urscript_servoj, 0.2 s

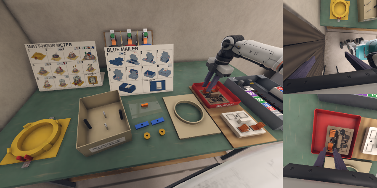R joints 89 71 -91 66 -90 88 -83, 470 -573 75, 0 0 -100, -98 20 0, 31. L joints 149 -8 74 98 27 98 76, 139 506 413, 0 0 -100, 0 -100 0, 128. Torso joints 379. Base. Head -20 44. Camera 147 -28 492, 68 -25 -69, -34 -94 0
servoj([1.5541, 1.2309, -1.5804, 1.1454, -1.5672, 1.5443, -1.4542]) # right
rq_move(193) # right
servoj([2.6087, -0.1354, 1.2855, 1.7094, 0.4764, 1.7050, 1.3217]) # left
rq_move(0) # left
set_torso([0.379])
set_base([0.000, 0.000, 0.0000])
set_head([-0.3504, 0.7677])

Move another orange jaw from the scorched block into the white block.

servoj([1.5368, 1.2308, -1.5831, 1.1451, -1.5643, 1.5234, -1.4546]) # right
set_base([0.000, 0.000, -0.0002])
